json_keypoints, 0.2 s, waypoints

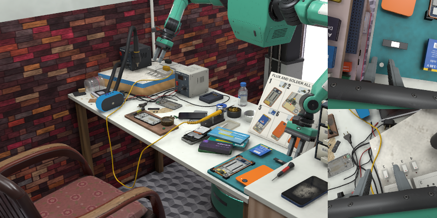R 465 -373 188, 50 4 -86, 8 -100 -1, 45. L 369 628 43, 36 7 -93, 21 -98 1, 23. Base. Camera 1414 1669 872, -39 -83 -40, -89 45 -4
{"right": {"points": [405.3, -377.8, 291.8, 462.8, -340.0, 188.1, 467.8, -405.2, 187.8]}, "left": {"points": [325.2, 619.1, 154.1, 373.1, 606.8, 42.7, 364.3, 648.4, 42.4]}, "base": [0.0, 0.0, 0.000]}

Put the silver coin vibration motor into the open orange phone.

{"right": {"points": [405.3, -377.9, 291.7, 462.8, -340.0, 188.1, 467.8, -405.3, 187.7]}, "left": {"points": [325.9, 618.9, 148.4, 373.7, 606.7, 37.0, 364.9, 648.3, 36.8]}}
